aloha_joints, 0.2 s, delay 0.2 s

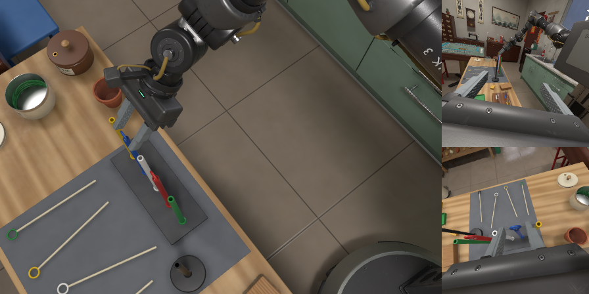R joints -27 119 -46 90 28 13 -66, 439 -710 232, 65 6 -75, 9 -100 0, 42. L joints 54 36 -37 95 -66 43 -133, 491 95 369, -28 -96 -7, -96 28 -2, 110. Torso joints 773. Camera 444 -370 952, -17 -30 -94, -84 53 -1
[0.939, 0.624, -0.652, 1.657, -1.157, 0.754, -2.328, 1.00, -0.469, 2.073, -0.807, 1.570, 0.491, 0.235, -1.158, 0.38, 0.773]

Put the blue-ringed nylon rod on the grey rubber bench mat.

[0.939, 0.624, -0.652, 1.656, -1.158, 0.754, -2.328, 1.00, -0.473, 2.072, -0.802, 1.567, 0.489, 0.235, -1.158, 0.18, 0.773]
